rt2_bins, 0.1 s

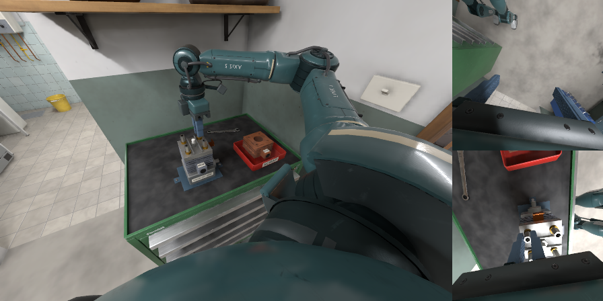R 447 -298 170, 0 0 -100, -96 27 0, 14. L 351 415 275, 0 0 -100, 0 100 0, 110. Base. Head -46 42. Camera 88 -60 461, 52 -53 -67, -72 -70 0

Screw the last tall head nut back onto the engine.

0 128 128 128 128 128 155 189 128 128 128 128 128 128 0 128 128 128 128 128
